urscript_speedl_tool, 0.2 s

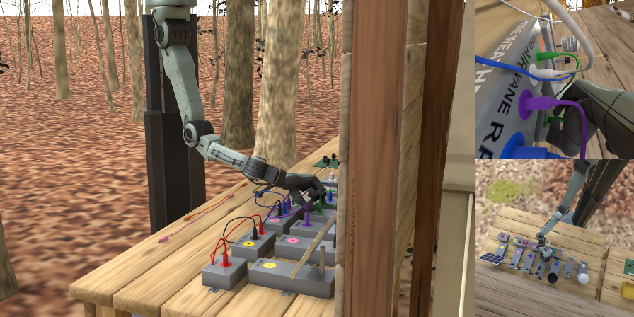R 274 568 1670, 60 67 -44, 72 -20 67, 0, tips 21 42 129, 24 70 131, 8 53 85, -13 49 75. Base. Camera 625, 0 23 97, 100 2 0

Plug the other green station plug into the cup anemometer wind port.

speedl(in_tool([0.015, 0.004, -0.083, 0.06, 0.34, 0.04]), a=5)
rq_move(231)
set_thumb([0.001, -0.039, 0.004])
set_index([-0.005, 0.039, -0.001])
set_middle([0.000, -0.003, 0.008])
set_ring([0.000, -0.001, 0.010])
set_base([0.000, 0.000, 0.00])
